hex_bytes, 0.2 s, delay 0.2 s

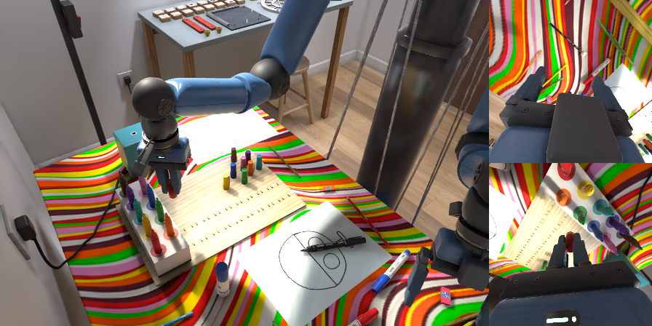R -158 563 543, 1 100 1, -100 1 9, 15. L 314 537 255, -15 94 -31, -91 0 42, 94. Base. Camera 711, 0 67 74, 100 0 0

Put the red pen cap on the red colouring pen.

A0780E78981680387FF0A800800800800800800000800800800
